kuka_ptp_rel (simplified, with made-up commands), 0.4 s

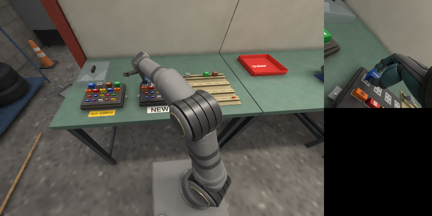R joints -41 20 -18 85 -20 38 40, 568 204 76, 11 0 -99, 99 -3 11, 17, tips 12 24 104, 20 52 106, 6 53 105. Torso joints 403. Base. Camera 15 153 505, 62 -5 -78, -8 -100 0

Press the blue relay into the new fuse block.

PTP_REL {A1 -0.20, A2 0.24, A3 -0.18, A4 1.02, A5 -0.48, A6 -1.12, A7 0.78}
GRIP(1.9)
